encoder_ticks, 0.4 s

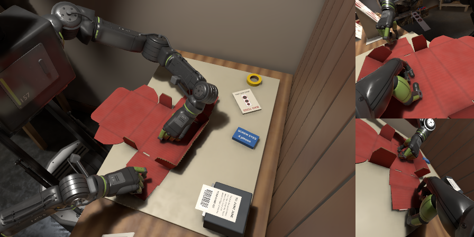R joints 48 39 -58 107 65 -53 -6, 468 -43 25, 10 18 -98, 46 86 20, 30, tips 15 15 108, 16 77 107, 6 43 74, -10 40 66, -21 39 59. L joints 52 37 -49 73 101 -97 -53, 434 187 8, -42 0 -91, 1 100 0, 8, tips 19 -30 103, 18 -62 104, 6 -43 73, -10 -41 65, -21 -39 58. Torso joints 355. Base. Camera 809 -256 895, -34 47 -81, 84 55 -3
2597,2487,1386,3267,2790,1447,1974,30,15,15,108,16,77,107,6,43,74,-10,40,66,-21,39,59,2645,2466,1488,2881,3199,939,1446,8,19,-30,103,18,-62,104,6,-43,73,-10,-41,65,-21,-39,58,355,0,0,2048

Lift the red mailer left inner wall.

2629,2459,1390,3276,2780,1413,2017,26,18,19,106,16,77,107,6,44,74,-10,40,66,-21,39,60,2635,2463,1483,2870,3195,944,1436,12,17,-28,106,17,-66,108,6,-43,72,-10,-41,65,-21,-39,58,355,0,0,2048
